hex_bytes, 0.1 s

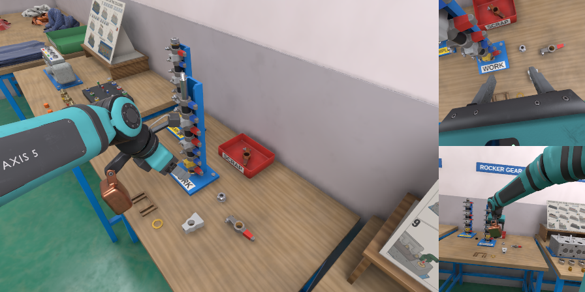R -112 454 445, 38 87 32, 65 0 -76, 71. Base. Camera 633, 0 65 76, 100 0 0

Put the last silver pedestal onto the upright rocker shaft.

74D8AD8C27F98077FC741800800800
